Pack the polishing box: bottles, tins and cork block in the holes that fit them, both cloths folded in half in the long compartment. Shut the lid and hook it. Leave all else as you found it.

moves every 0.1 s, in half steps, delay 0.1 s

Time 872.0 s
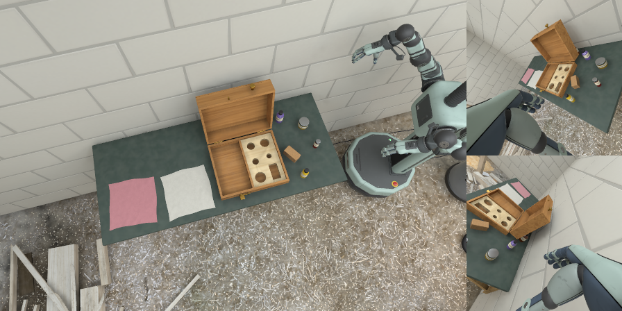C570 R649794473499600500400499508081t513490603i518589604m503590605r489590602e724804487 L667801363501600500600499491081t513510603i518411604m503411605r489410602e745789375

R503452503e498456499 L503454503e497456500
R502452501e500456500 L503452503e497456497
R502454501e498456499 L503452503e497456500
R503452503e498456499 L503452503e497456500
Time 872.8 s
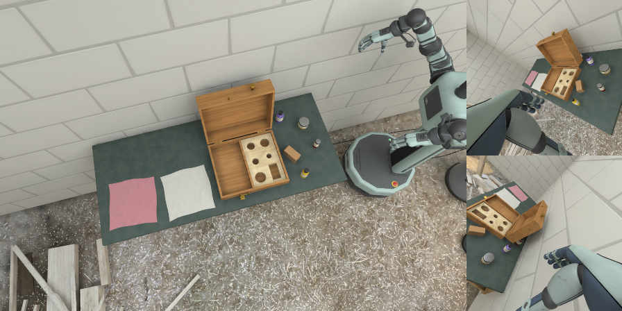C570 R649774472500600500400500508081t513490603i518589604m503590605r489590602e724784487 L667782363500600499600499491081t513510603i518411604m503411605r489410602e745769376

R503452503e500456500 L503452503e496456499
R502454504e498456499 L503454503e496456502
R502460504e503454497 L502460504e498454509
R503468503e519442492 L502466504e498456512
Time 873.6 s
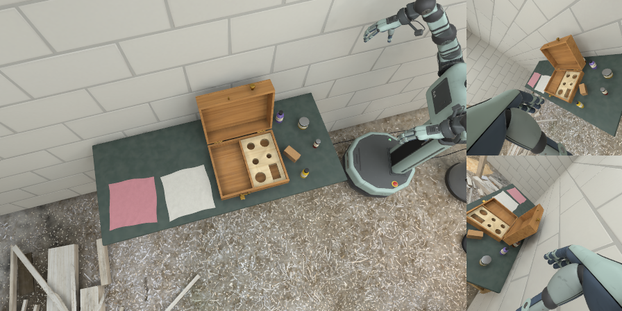C570 R649759472501600500400501508081t513490603i518589604m503590605r489590602e727765486 L667767363500600500600500491081t513510603i518411604m503411605r489410602e746751378

L502498504
R505500504
hold
L506496502
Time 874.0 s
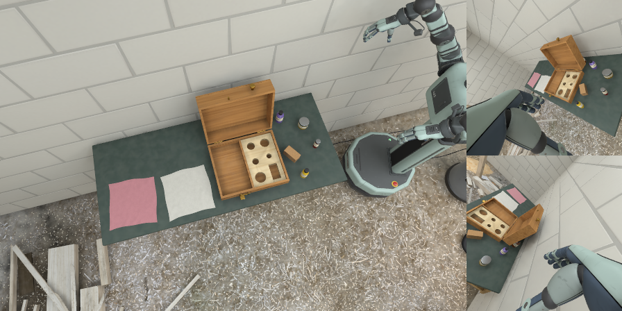C570 R648759473501600500400501508081t513490603i518589604m503590605r489590602e726765486 L667767363501600499600499491081t513510603i518411604m503411605r489410602e746751378

hold
B501504498
B503510495
B505516491
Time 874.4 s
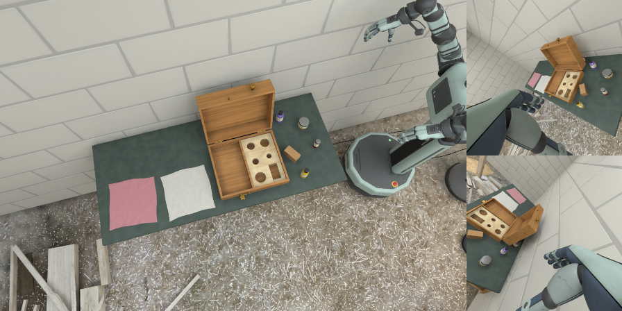C570 R649759473501600500400501509081t513490603i518589604m503590605r489590602e727765485 L667767363500600499600500491081t513510603i518411604m503411605r489410602e745751377

B507522489
B509528486
B511534483
B513539480
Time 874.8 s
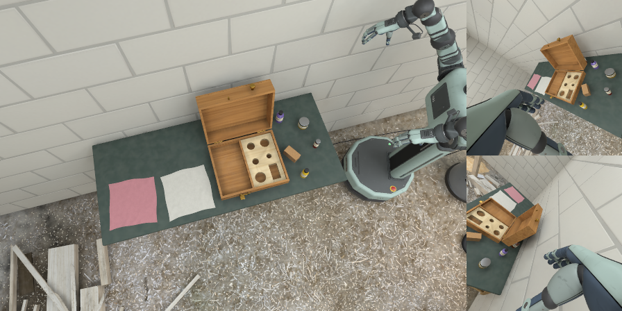C570 R646759468501600500401501512081t513490603i518589604m503590605r489590602e724765479 L660767358500600499599500487081t513510603i518411604m503411605r489410602e739751370

B515543478
B516547475
B517551473
B518555472
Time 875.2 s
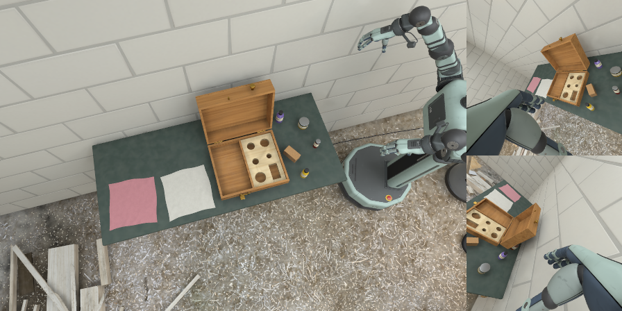C570 R640759459501600500402501519081t513490603i518589604m503590605r489590602e719765466 L646767348500600499598500480081t513510603i518411604m503411605r489410602e727751356

B519558470
B520561469
B521562468
B522563467
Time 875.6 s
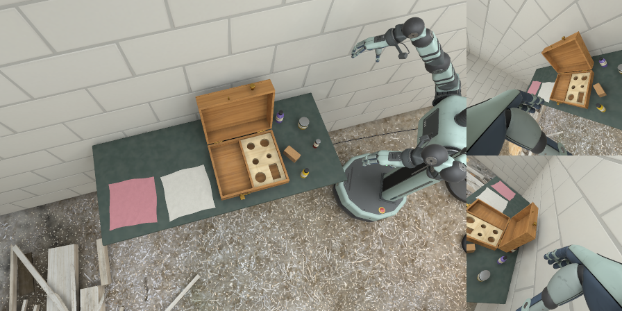C570 R631759448501600500404501528081t513490603i518589604m503590605r489590602e711765448 L627767337500600499596500472081t513510603i518411604m503411605r489410602e709751338

B522564467
B522564467
B522563467
B521562467
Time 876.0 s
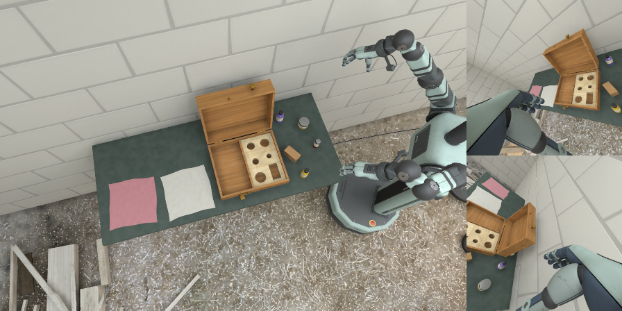C570 R619759437501600500407501537081t513490603i518589604m503590605r489590602e699765429 L605767327500600499593499462081t513510603i518411604m503411605r489410602e687751320

B520561469
B520559470
B519556471
B517552473
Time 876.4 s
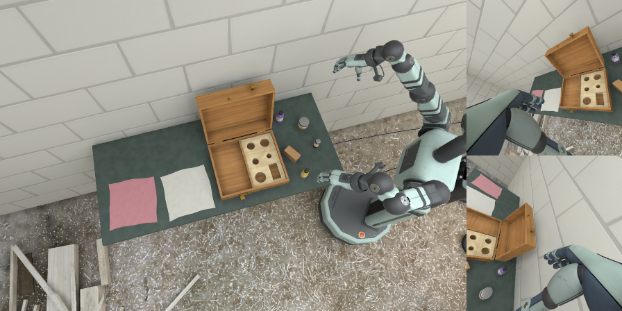C570 R608759428501600500411501546081t513490603i518589604m503590605r489590602e687765413 L584767319500600499589500454081t513510603i518411604m503411605r489410602e665751305

B516548475
B515543477
B513539480
B511534483
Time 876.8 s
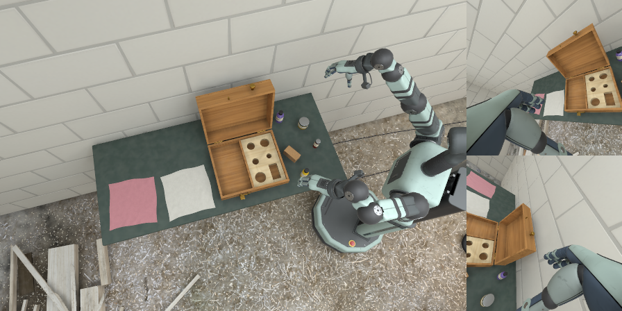C570 R599759422501600500415501552081t513490603i518589604m503590605r489590602e676765400 L567767315500600499585499448081t513510603i518411604m503411605r489410602e646751295

B509529485
B507523488
B505517491
B503510495
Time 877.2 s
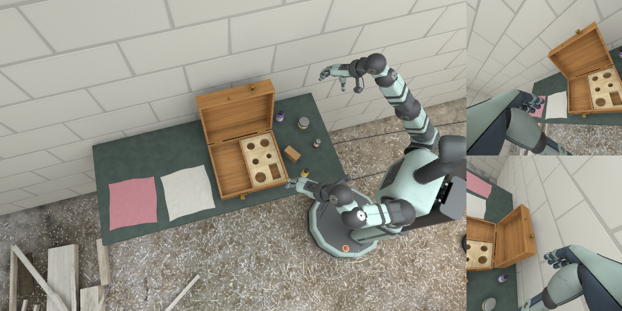C570 R593759418501600500417501555081t513490603i518589604m503590605r489590602e669765393 L557767313500600499583499444081t513510603i518411604m503411605r489410602e634751289

B502505497
B502506497
B506514492
B510526487
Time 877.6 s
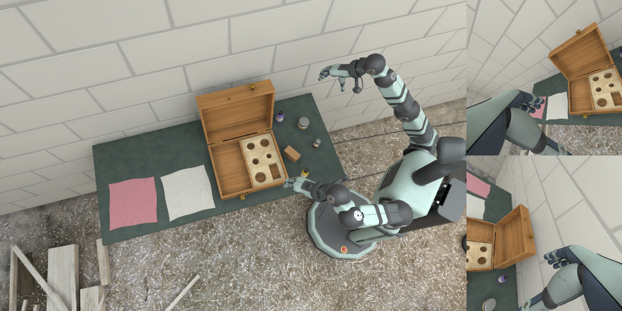C570 R593759418500600500417501556081t513490603i518589604m503590605r489590602e667765391 L555766314500600499582500443081t513510603i518411604m503411605r489410602e630751287

B515537481
B518545477
B521551473
B522555472
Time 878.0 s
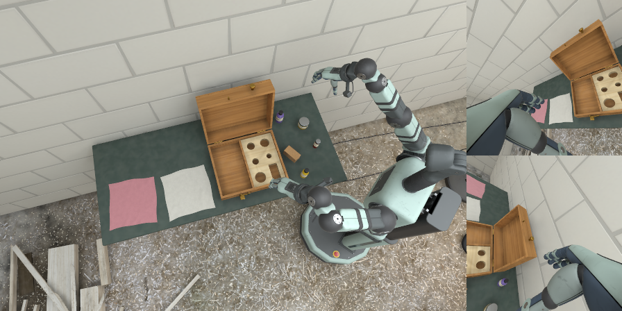C570 R583759414501600500421501561081t513490603i518589604m503590605r489590602e657765384 L539767312500600499579499438081t513510603i518411604m503411605r489410602e615751282

B523556471
B522554471
B521550473
B518544477
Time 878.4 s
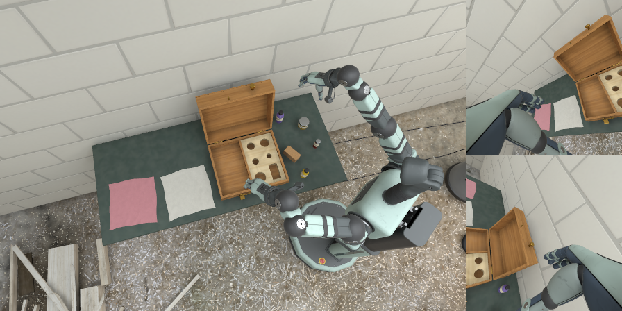C570 R570759410501600500426501568081t513490603i518589604m503590605r489590602e641765374 L517767312500600499573499432081t513510603i518411604m503411605r489410602e591751276

B514536481
B510525486
B506514492
hold
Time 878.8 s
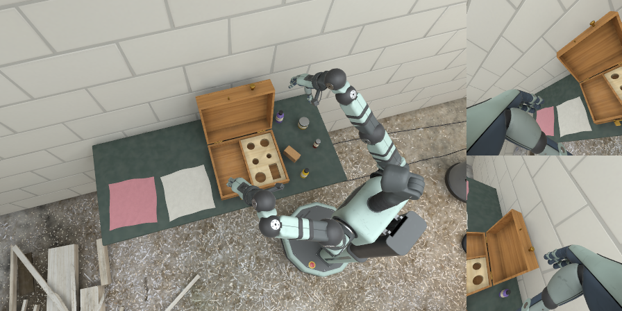C570 R561759408501600500430501571081t513490603i518589604m503590605r489590602e631765368 L503767313500600499570499428081t513510603i518411604m503411605r489410602e574751273

hold
hold
hold
hold
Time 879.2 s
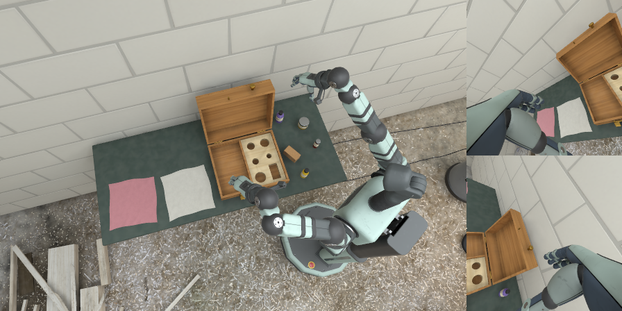C570 R563759409500600499430500572081t513490603i518589604m503590605r489590602e630765368 L506766314500600499569500428081t513510603i518411604m503411605r489410602e573751273

hold
hold
hold
hold
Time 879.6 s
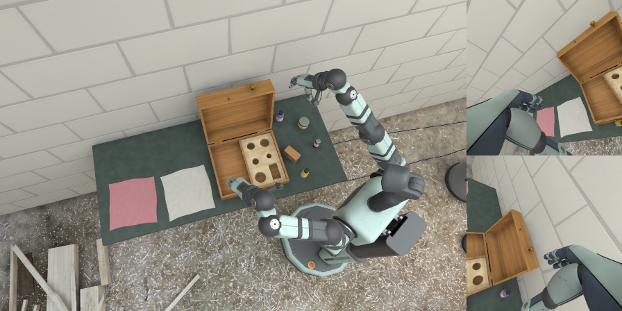C570 R561759408501600500430501571081t513490603i518589604m503590605r489590602e629765367 L503767313500600499570499428081t513510603i518411604m503411605r489410602e573751273

hold
R504520508500498503500t500501500i500499500m500499500r500499500e516480477 L501520508502506501500
R502542517500496503500t500504501i500496501m500495500r500495500e533464465 L496542515504510501500
R504562527503496503500t500508501i500493501m500492500r500492500e543464476 L495560522506516502500
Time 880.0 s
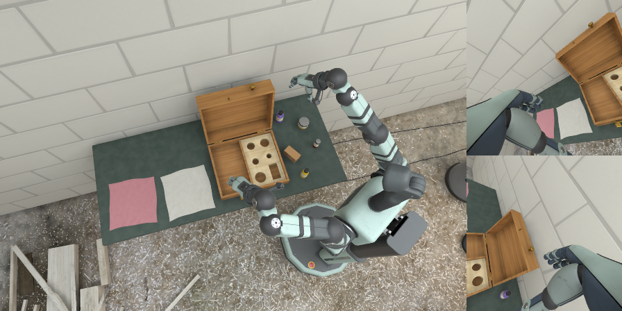C570 R562762410499600499429500571081t513491603i518588605m503589605r489589602e631763366 L504770315500600500568500426081t513510603i518411604m503411605r489410602e573751274

R507578539505494504500t500508501i500493501m500495500r500495500 L496576530509520502500
R507592545505494504500t500506500i500495500m500495500r500495500 L494592539510524503500
R505598548503494505500t500502500i500499500m500499500r500496500 L493598541510526503500
R502598545503492505500t500508501i500496501m500497500 L491598539510526503500
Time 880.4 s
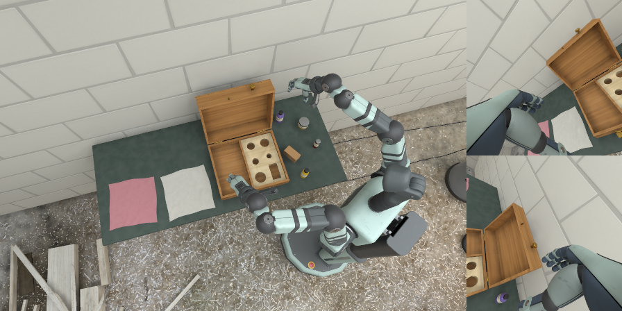C570 R562779418497600502427497568069t513499605i518580605m503581605r490581602e642756364 L502787321499600507555506417081t513510603i518411604m503411605r489410602e576751284

R502596542503492505500t500501500i500499500 L488598537510524503500
R502596542503492505500t500504500i500498500m500499500 L489598535512524504500
R503596544503494505500t500497499i500502499m500499500 L489598535512526504500e450524511
R503596547503494505500i500501500 L493598538510526503500e442530505
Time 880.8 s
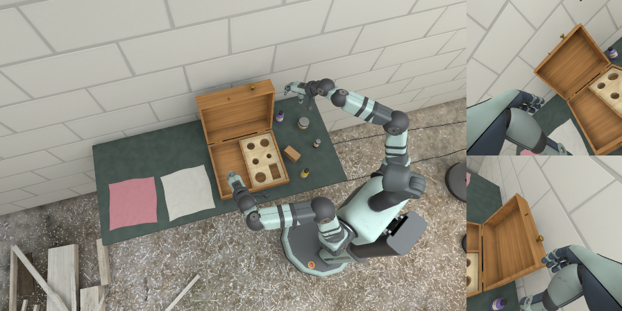C570 R562800428494600504423493564063t513503605i518578606m503580605r490579602e648756373 L499808330499599515539515409081t513510603i518411604m503411605r489410602e570755291

R503596547503494505500t500497500 L491596536510526503500
R503596547503492505500 L491598536510526503500
R503596547503492505500 L490598538512526502500e427550498
R505596548503494505500 L490598538512524502500e424558495
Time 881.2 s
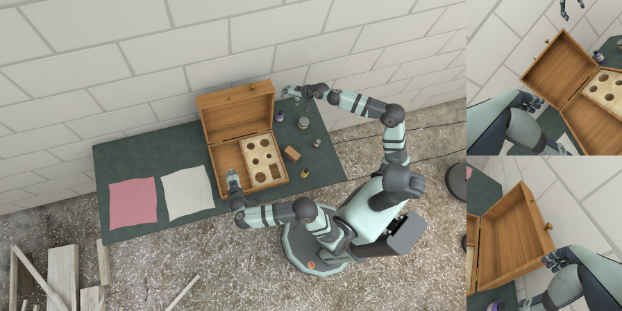C570 R562820438490599506420488559067t513500605i518579606m503579605r490579602e650761383 L497829338501597523521522405081t513510603i518411604m503411605r489410602e557762293

R505594545503494505500 L489596535510524503500e426570502
R505596545503494505500 L492598535510526503500e427580498
R503596547505494507500 L491596536512526504500e428590493
R503594547505494507500 L488596537512524504500
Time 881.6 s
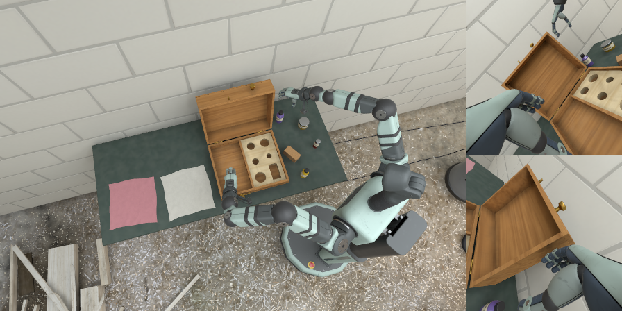C570 R562841448486599508418484555067t513500605i518579606m503579605r490579602e648770394 L494850347504595530502530405081t513510603i518411604m503411605r489410602e542776292

R503596544505492504500 L490596538510524503500
R504596539503494503500 L491594536510524503500e447628496
R504592529502496504500 L491586534510522503500e456636490
R505586519502498504500 L491572526509518502500e470634489
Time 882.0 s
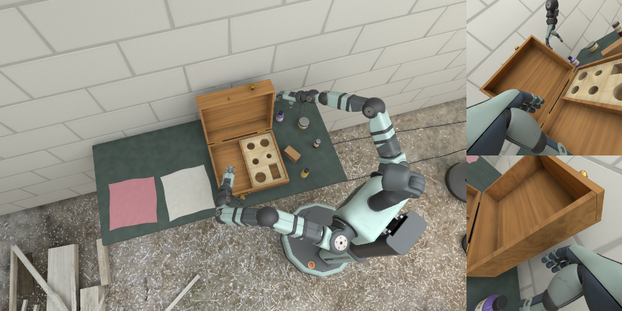C570 R562862457483598510416481551067t513500605i518579606m503579605r490579602e645783404 L492871355508593536484537408081t513510603i518411604m503411605r489410602e529799291

R504582508 L498554519506514502500
R503574503 L498534509503508503500
R504558501 L502514504502504501500e499544494
R503538500
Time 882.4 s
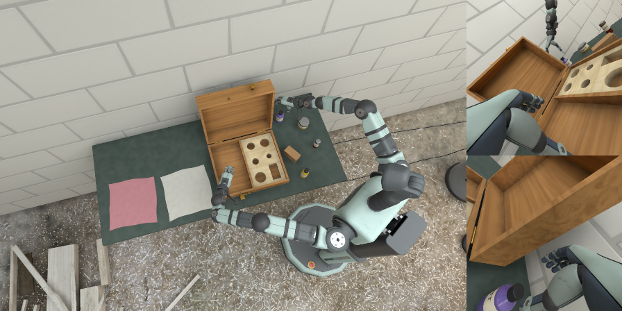C570 R562879459482598510416479550067t513500605i518579606m503579605r490579602e642795409 L490882359511592539476540412081t513510603i518411604m503411605r489410602e525821290

R503516500
hold
hold
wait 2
R504498498 L507496498
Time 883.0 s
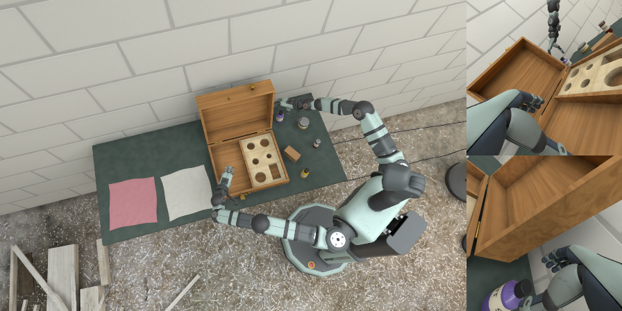C570 R562883459482598511416479550067t513500605i518579606m503579605r490579602e641799409 L490882359511591539476540412081t513510603i518411604m503411605r489410602e525823289

L510494498
R505498497 L511494499
hold
hold
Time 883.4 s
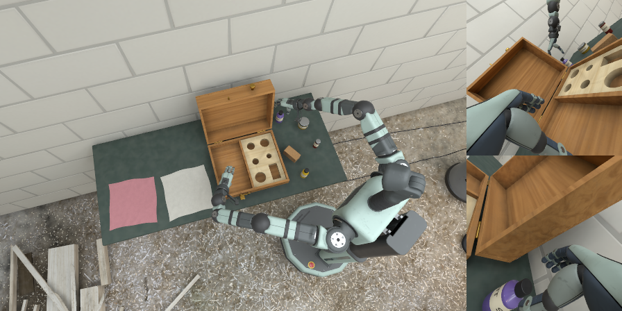C570 R563882459482598511416479550067t513500605i518579606m503579605r490579602e641798409 L491881359511591539476540412081t513510603i518411604m503411605r489410602e525821289

hold
R506522499i500501500m500499500r500499500
R508546496t500504500i500497500m500495500r500496500
R508560496r500495500
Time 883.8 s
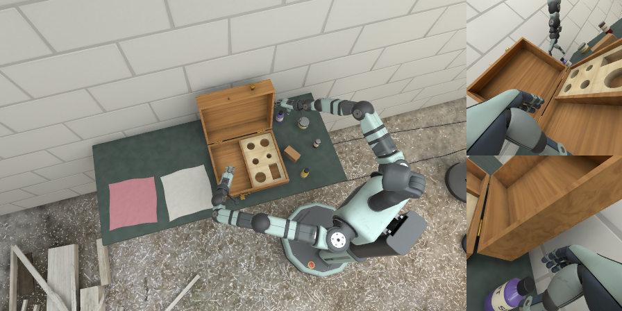C570 R563886459482598510416479550066t513500605i518579606m503578605r490579602e641799410 L491881359511591539476540412081t513510603i518411604m503411605r489410602e525821289

R504560498t500504500m500495500r500495500
R503554500t500504500i500497500m500497500
R503542500i500497500
R504524498i500497500
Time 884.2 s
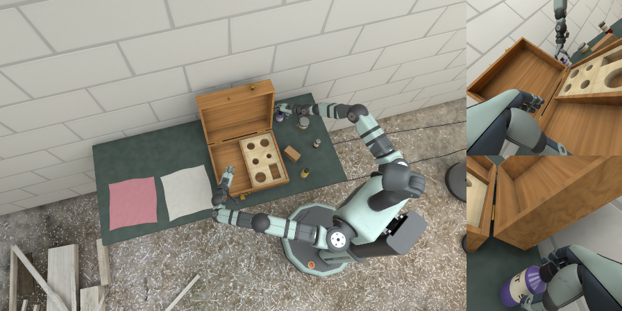C570 R563898459482598510416479550056t513505605i518575606m503573605r490573602e638809411 L491882359511591539476540412081t513510603i518411604m503411605r489410602e525821289

Rt500502500i500501500m500499500
Rt500508500i500498500m500497500
Rt500502500m500498500r500498500
Rt500503500i500495500m500495500r500494500
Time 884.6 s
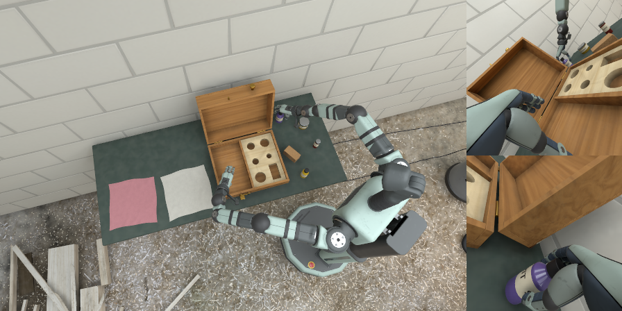C570 R564900459482598511416479550049t513510605i518573606m504571605r490573602e638811411 L491881359511591539476540412081t513510603i518411604m503411605r489410602e525821289

Rt500505500i500493500m500493500r500491500
Rt500509500i500490500m500490500r500490500
Rt500511500i500489500m500489500r500489500
Rt500502499i500499499m500499499r500496500
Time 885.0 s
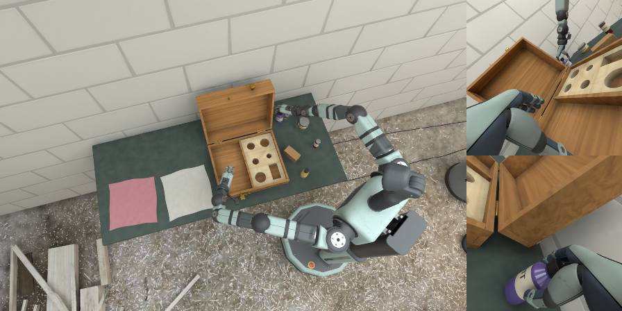C570 R564900459482598510416479550040t513513605i518566606m503564606r490562602e638811411 L491881359511591539476540412081t513510603i518411604m503411605r489410602e525821289

Rt500510498i500496499m500499499
Rt501518496i500493498m500497498r500502500
R503494497t501519496i500490498m500495498
R507470482t501519496i499488498m500492498
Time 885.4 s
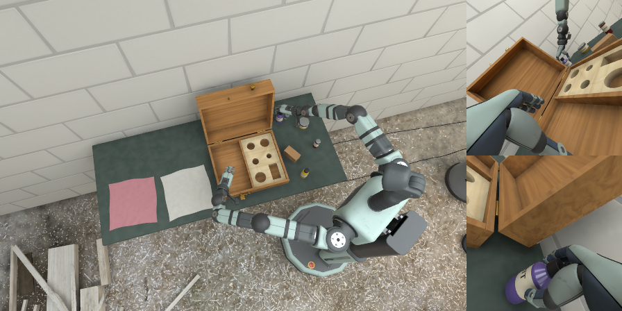C570 R564900459482598510416479550038t513515604i518566605m503565605r490560602e638811411 L491881359511591539476540412081t513510603i518411604m503411605r489410602e525821289

R511444465r500498500
R517428441
R522430420e524418483
R523442402e525426479
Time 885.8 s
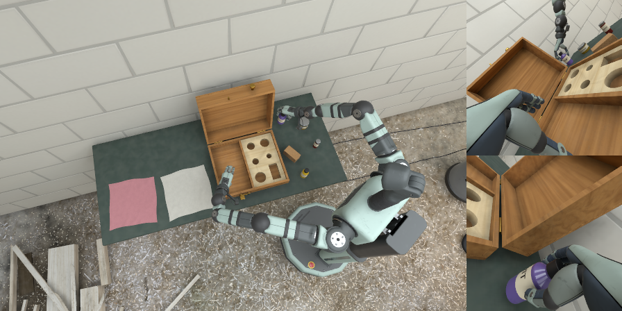C570 R566889450482598511416479550038t513514604i517565605m503564605r490559602e641799410 L491881359511591539476540412081t513510603i518411604m503411605r489410602e525821289

R516456397e512440476
R489470403
R455478412
R423488433
